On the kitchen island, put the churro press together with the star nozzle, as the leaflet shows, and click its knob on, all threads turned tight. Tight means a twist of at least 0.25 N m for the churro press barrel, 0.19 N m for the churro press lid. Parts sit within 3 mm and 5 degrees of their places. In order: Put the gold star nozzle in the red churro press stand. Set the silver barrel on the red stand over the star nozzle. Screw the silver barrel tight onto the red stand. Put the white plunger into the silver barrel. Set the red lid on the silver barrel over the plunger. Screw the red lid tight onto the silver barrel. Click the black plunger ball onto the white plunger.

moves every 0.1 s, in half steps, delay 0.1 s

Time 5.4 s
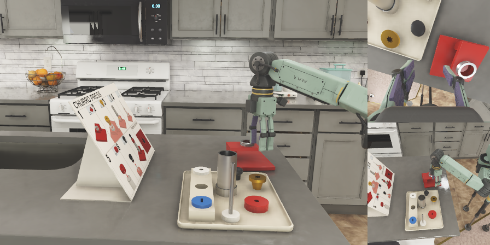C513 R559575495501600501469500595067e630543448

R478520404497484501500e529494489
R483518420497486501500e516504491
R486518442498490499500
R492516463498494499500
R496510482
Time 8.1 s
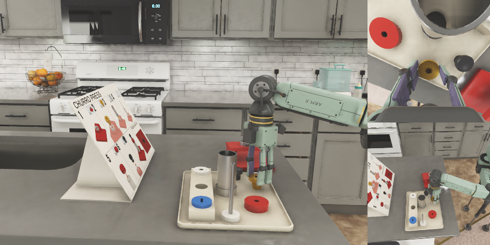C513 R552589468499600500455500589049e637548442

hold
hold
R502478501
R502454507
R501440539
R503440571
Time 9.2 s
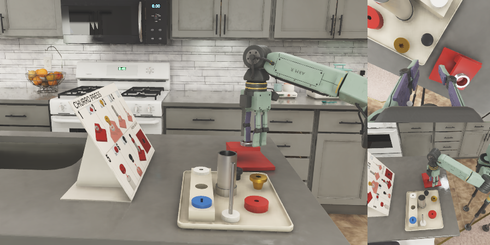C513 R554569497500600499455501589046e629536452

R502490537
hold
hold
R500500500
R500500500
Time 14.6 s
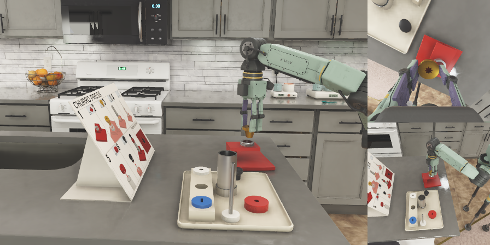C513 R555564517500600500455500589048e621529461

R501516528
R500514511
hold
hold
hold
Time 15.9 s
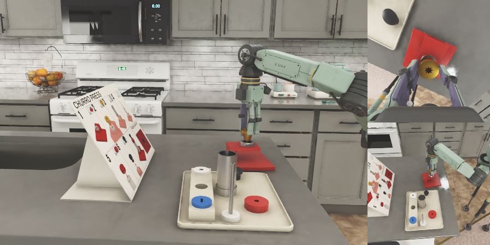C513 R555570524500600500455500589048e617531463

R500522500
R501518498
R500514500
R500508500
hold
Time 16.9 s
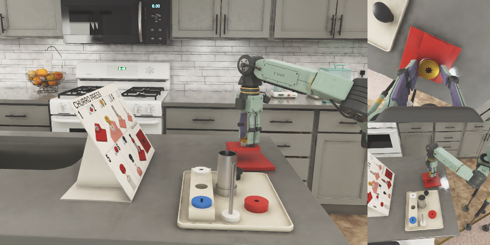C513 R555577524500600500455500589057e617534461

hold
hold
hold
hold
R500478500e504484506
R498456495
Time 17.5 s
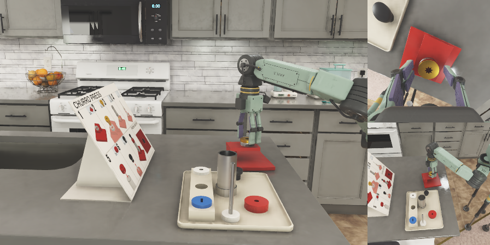C513 R555577524500600500455500589070e617534461

R487446470500502500500
R476448441500504500503
R466466414500504500503
R461484400
R458492396500502500500
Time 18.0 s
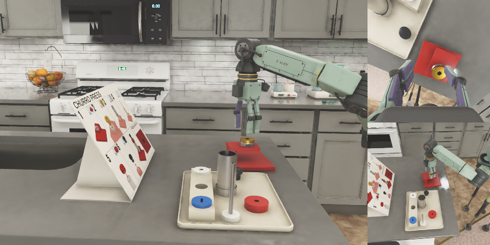C513 R549565510500600500457500590073e619531461

R457494392500504500500
R457494392498504499500e499506497
R455492393497504501500e494502504
R457492398497504501500
R460494401
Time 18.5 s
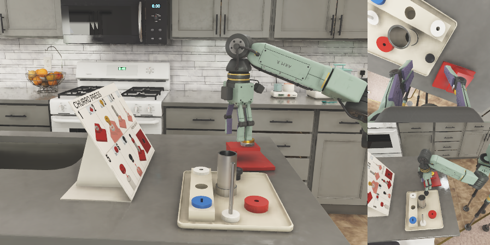C513 R537562480500600501460499592073e619534459

R465498412497502501500
R471504431497504501500
R480512455
R488520475
R493516489
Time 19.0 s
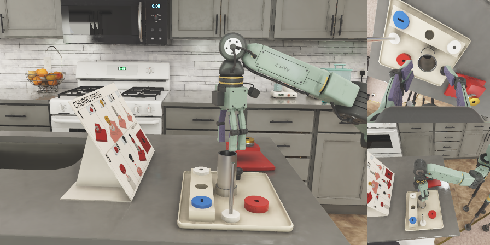C513 R530563461501600500462500593073e613536463

hold
hold
hold
hold
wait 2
R499522502
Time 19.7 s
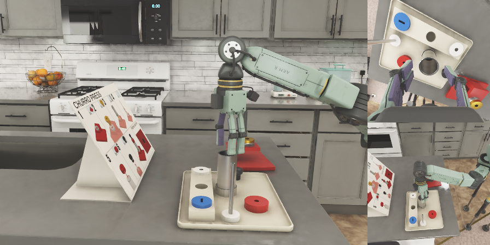C513 R530565460500600500462500593073e613537462

R499548502
R500562500
R500562500
R500548500
R500536500
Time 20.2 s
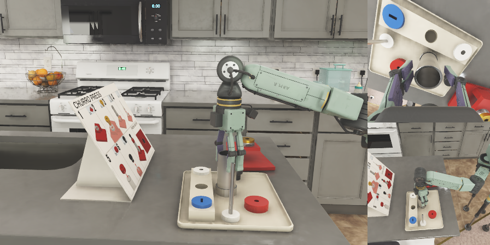C513 R529578461500600500462500593073e615543457

R500520500
hold
hold
R500498500500500500473
hold
hold
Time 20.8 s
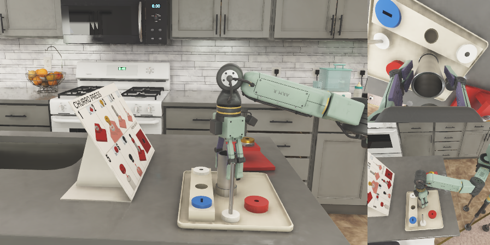C513 R529582461500600500462500593073e616545456

hold
hold
hold
hold
hold
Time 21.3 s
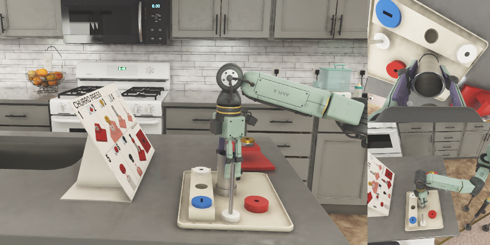C513 R529581461500600500462500593051e616545456

R500500500502500501493
hold
hold
hold
hold
R502484501500488500504
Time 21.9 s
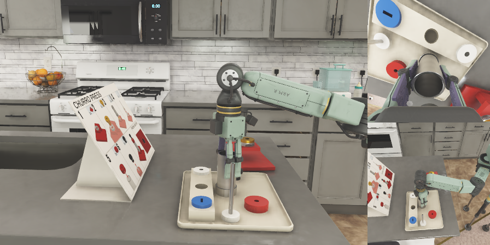C513 R529581461500600500462500593051e616545456

R505466504500470500500
R517452517500450500500
R535444533500434500500
R552446550500424500500
R564452565500416500500
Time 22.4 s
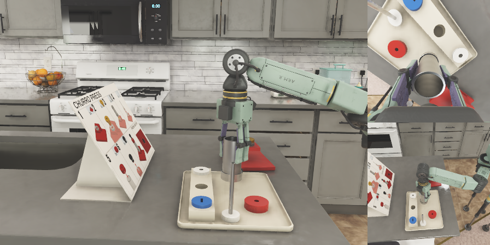C513 R535571466500600500427500568051e619540456

R568456572501412498500e544468490
R565456575503412499500e529486491
R553460578503412499500e510498495
R546466582501410498500e499496502
R535470588501412498500e487492512
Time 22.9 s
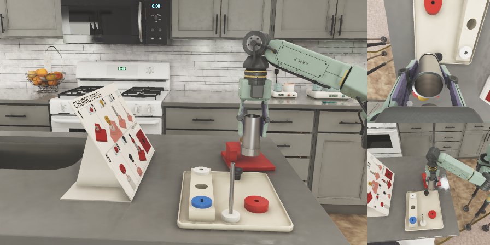C513 R551560486499600500400499492051e629533453

R523474591502412501500e482486521
R512478593502412501500e472482531
R504480599501412498500e463482538
R499484595501418498500e468472544
R498490584500424500500e481466542
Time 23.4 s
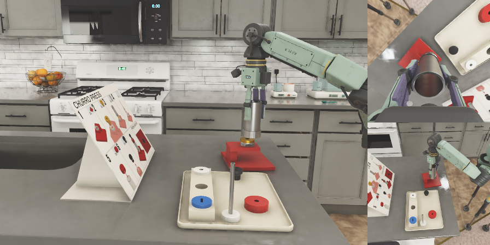C513 R556553511500600500438500421051e622529460

R499506563501434503500e481490525
R499522544502446501500e482510511
R498530523502462501500e490512499
R500528506500478500500e500506494
R500516500
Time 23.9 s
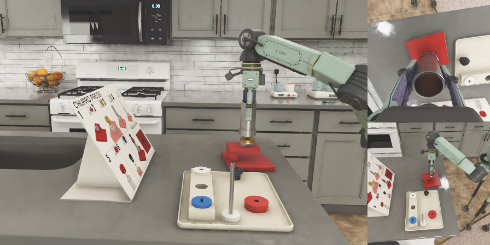C513 R555558524500600500484500401051e617527466

R500504500
hold
R500498500500500500500
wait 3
R503500499
R503506499
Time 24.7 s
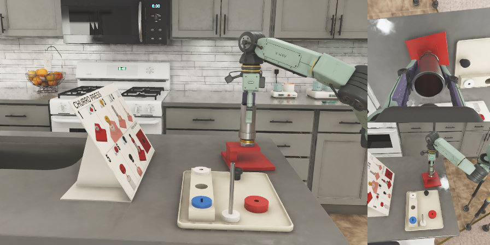C513 R555559524500600500486500401051e618527466

R502510501
R502510501
R500508500
R500506500
R500508500
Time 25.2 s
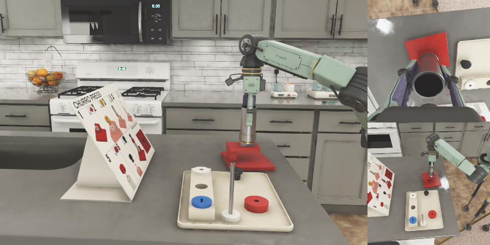C513 R556562524500600500486500401051e618528465

R500508500
R500506500
hold
hold
R497502501500542500500
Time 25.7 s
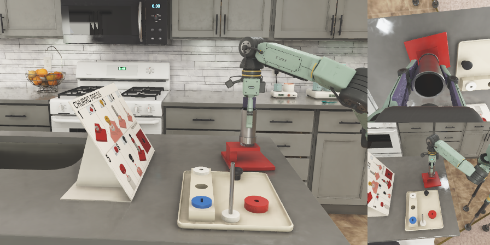C513 R556563524500600500486500401051e618529464

R497502501500586500500
R497502503500602500500
R497502503502600501500
R497502503502604501500e482532498
R499502504502604501500e494510500
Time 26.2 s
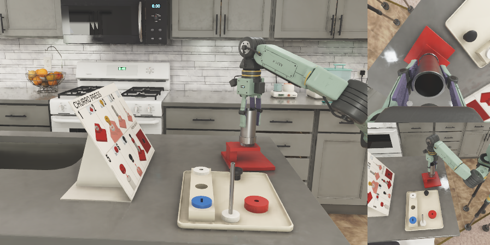C513 R556563524500600499420500441051e613536463

R499502504502604501500e499506497
R499502504502602501500e501500498
R499502504500602500500e497502501
R499502504500602500500e500500500
R499502504501602498500e500502500
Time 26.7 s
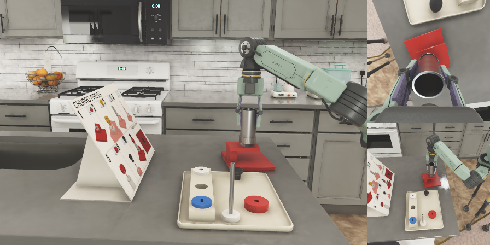C513 R556563524500600499405500533051e612538463

R499502504501604498500e500500500
R501502504501602498500e498504499
R501502503501602498500e499498502
R501502503501602498500e500502500
R501502503500604500500e500500500
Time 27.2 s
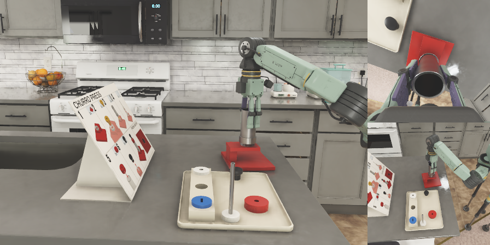C513 R555563524500600500474500596051e612537463

R501502503500604500500e494510500
R501504503500588500510
R501504503500512500500
R501504503500432500500
R500500500500398500500e525460500
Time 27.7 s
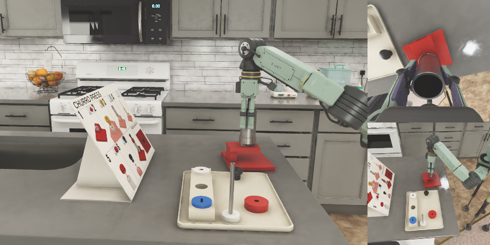C513 R555564525500600500524500597058e611540463

R501498498500392500500
R501498498500390500500
R500500500500392500500
R500500500500392500500e509484503
R500500500502390501500e501502498
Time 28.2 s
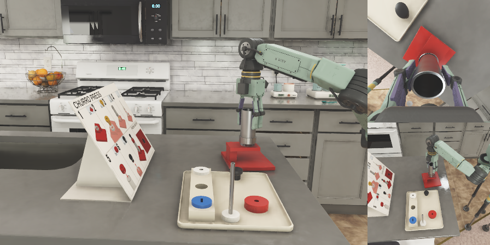C513 R556564524500600499429500570061e617529464

R498500499502390501500e501500498
R500500500500392500500e498502499
R502500501500392500500e499500502
R500500500500390500500e500500500
R498498499500390500500e498502499
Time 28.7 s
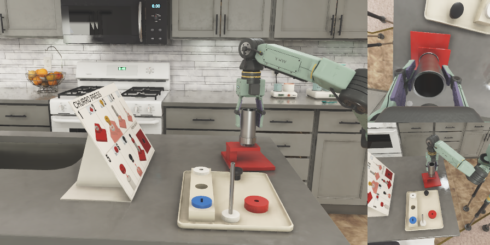C513 R556564524500600500403500475061e618529464

R500500500500388500500e500498500
R500502500500390500500e500502500
R500500500500392500500e500500500
R500500500500392500500e500500500
R500500500500390500500e498502499
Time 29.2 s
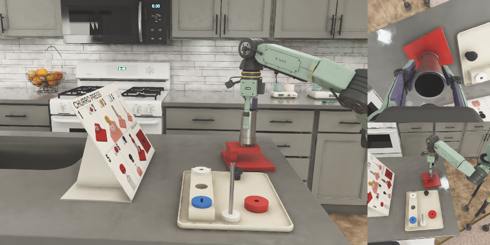C513 R555564524500600500474500403061e618529464

R500500500500392500500e502498501
R500500500500390500500e499500502
R500500500500390500500e500500500
R500500500500390500494e497500501
R500500500500392500500e494508498
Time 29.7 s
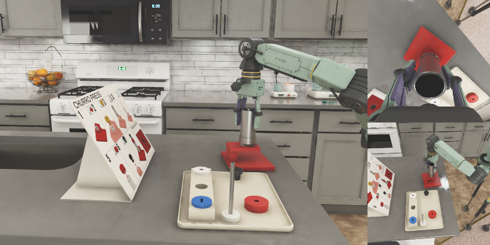C513 R555564524500600500570500429061e618529464

R500500500500406500486e498504499
R500500500500484500500
R499500502500566500500
R499500502500602500500
R499500502500610500492
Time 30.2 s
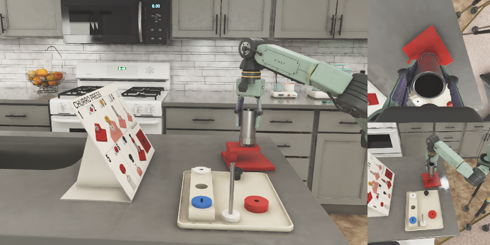C513 R556564524500600500580500441051e616532464

R499500502500612500500e484526499
R499500502501614498500e489516500
R499500502501612498500e497504501
R499500502500612500504e498504499
R499500502500612500500e500500500
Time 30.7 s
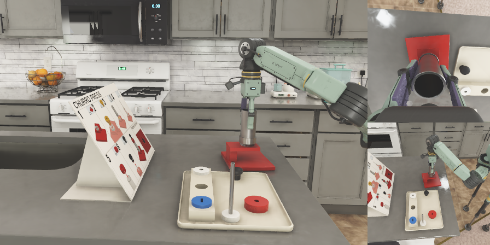C513 R556564524500600500489500401051e612538463

R499500502500608500500e500500500
R499500502500612500500e504494499
R499500502500610500500e498502499
R499500502500612500500e500500500
R499500502500610500500e497504501
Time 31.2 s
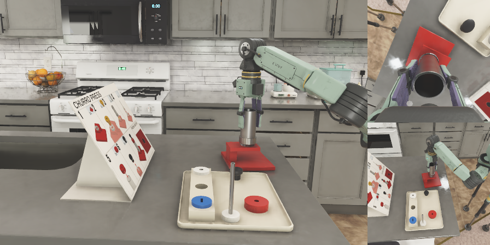C513 R556564524500600500409500459051e612538463

R499500502501610498500e502498501
R499500502501612498500e500498500
R499500502500612500500e502496501
R499500502500610500500e497502501
R499500502500610500500e499498502
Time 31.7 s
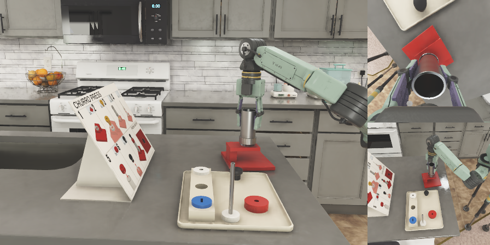C513 R556564524500600500420500559051e612538463

R499500502500608500500e497502501
R499500502500608500500e500500500
R499500502500610500500e501492503
R499500502500610500500e499498502
R499500502500604500500
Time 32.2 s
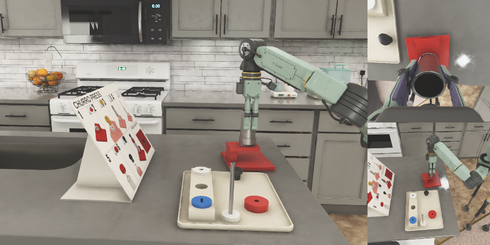C513 R556565524500600500510500600051e612538463

R499500502500564500500
hold
hold
R499500502500500500500
R499500502500500500510
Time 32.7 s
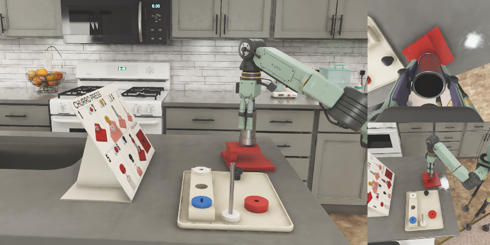C513 R556565524500600500547500588051e611541463

hold
hold
hold
R500500500500492500500
R500500500500454500500
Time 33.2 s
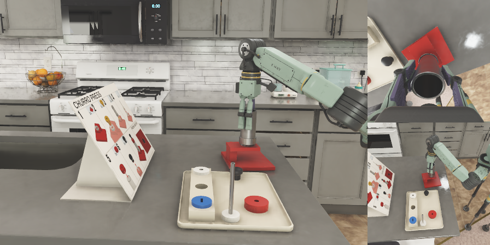C513 R555565524500600500546500589061e610541463

R500500500500412500500e521464501
R500500500500394500500
R501500498500392500500
R500500500500390500500
R500500500500390500500e514478503
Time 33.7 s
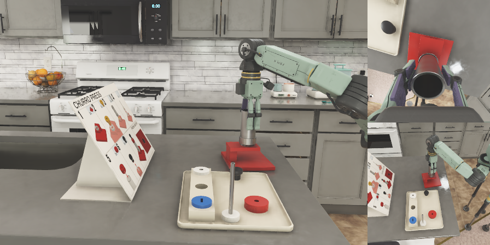C513 R555565524500600500463500593061e615533463

R500498500500390500500e506492500
R500500500500390500500e500500500
R500500500500392500500e498504499
R500500500500390500500e503498499
R500500500500392500500e501502498
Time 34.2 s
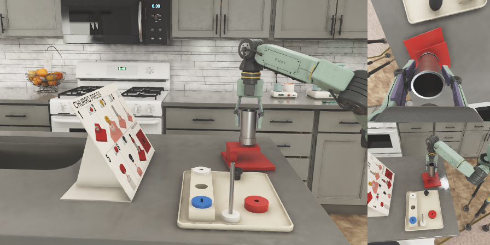C513 R555565525500600500401500515061e617530464

R500500500500392500500e501502498
R500500500500392500500e500502500
R500500500500390500500e498502499
R500500500500392500500e502496501
R500500500500392500500e504496499
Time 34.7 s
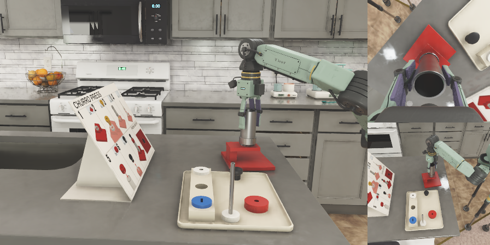C513 R555565525500600500437500422061e617530464

R500500500500392500500e504494501
R500500500500390500500e500500500
R500500500500390500500e500500500
R500500500500390500500e500500500
R500498500500392500500e498502499
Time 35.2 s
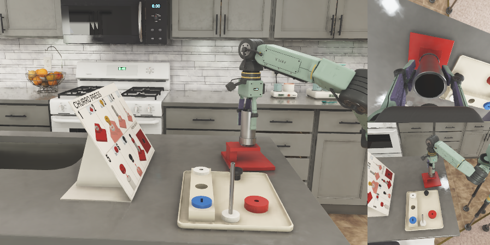C513 R555565524500600500535500406061e618529464

R500500500500390500494e502498501
R500500500500392500500e497502501
R500500500500406500485e500498500
R500500500500482500500
R499502502500566500500
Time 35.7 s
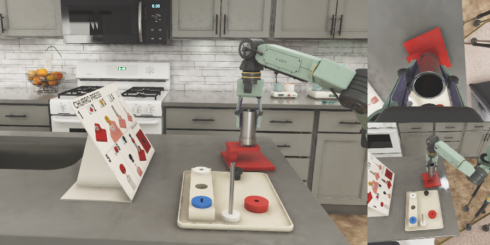C513 R556564524500600500595500470052e618529464

R499502502500604500500
R499502502500612500492
R497502501500610500500
R497502501500612500500e489518500
R497502501500612500500e496508501
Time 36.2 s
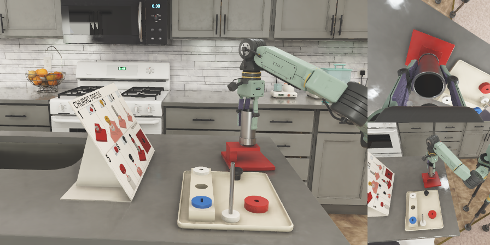C513 R556565524500600500531500405051e613537463

R499502502500612500500e500500500
R499502502500610500500e497502501
R499502502500612500500e499498502
R499502502500610500500e502494501
R499502502500612500500e500500500
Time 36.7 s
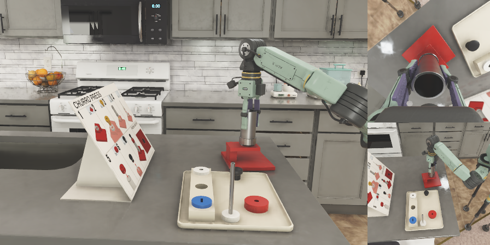C513 R556565524500600500433500426051e612538463

R499502504500612500500e499500502
R499502504500612500500e497504501
R499502502500612500500e498502499
R499502502500610500500e498502499
R499502502500614500500e504494499
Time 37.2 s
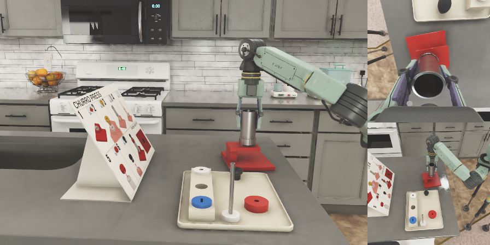C513 R556565524500600500402500520051e612538463

R499502502500612500500e497502501
R499502502501612498500e500500500
R499502502501610498500e497504501
R499502502500608500500e500500500
R499502502500612500500e496506501
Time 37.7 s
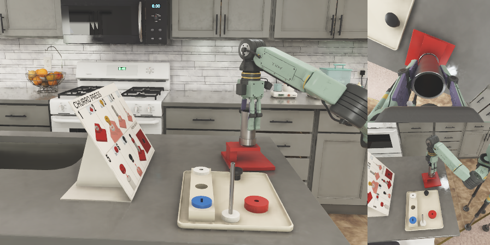C513 R555565524500600500469500595051e612538463

R499502502500610500500e500498500
R499502502500592500510e500500500
R499502502500518500500
R499500502500436500500
R500498500500398500500e525460502
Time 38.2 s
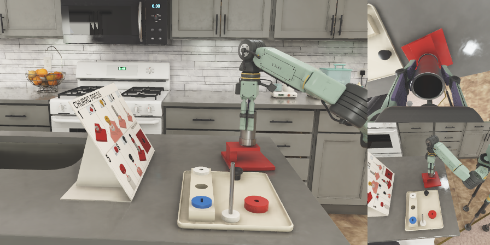C513 R555565525500600500525500597061e612538463

R501500498500388500500
R501500498500392500500
R500500500500392500500e509484503
R500500500500390500500e500502500
R500500500500390500500e500500500
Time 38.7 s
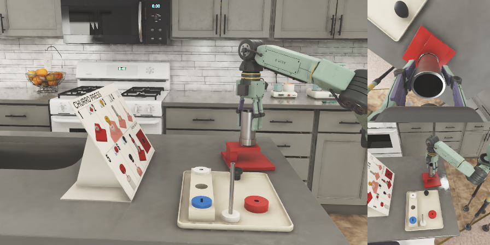C513 R556565525500600500429500571061e617529464

R500500500500390500500e499504497
R500500500500392500500e500500500
R500500500500390500500e500500500
R500500500500390500500e498504499
R500500500500392500500e502498501
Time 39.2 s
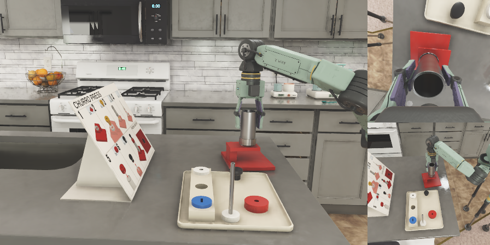C513 R555565524500600500404500473061e617530464

R500500500500392500500e498502499
R500500500500390500500e500500500
R500500500500390500500e500500500
R500500500500392500500e498504499
R500500500500392500500e500498500
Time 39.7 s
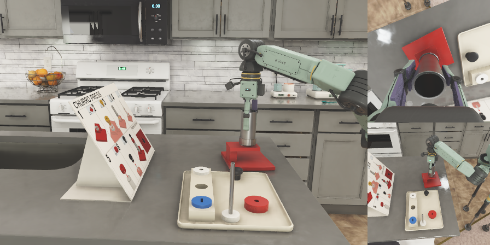C513 R555565524500600500474500404061e617530464

R500500500500390500500e498502499
R500500500500388500500e504494501
R500500500500388500500e502498501
R500500500500398500500
R500500500500440500500e506490502
